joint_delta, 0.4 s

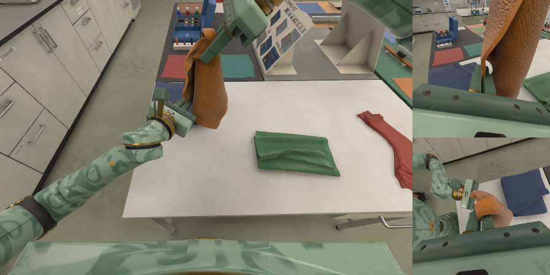R joints 98 30 -72 97 -95 85 -47, 462 -1 1229, 0 64 -76, 100 0 0, 5. L joints 30 29 -51 127 5 -65 52, 498 52 1071, 90 -39 -21, -44 -86 -25, 3. Torso joints 388. Base. Head 0 55. Camera 122 0 1414, 57 0 -82, 0 -100 0

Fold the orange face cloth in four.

R500500500500501500498495 L500500500500500500500498 B500500500 E500499
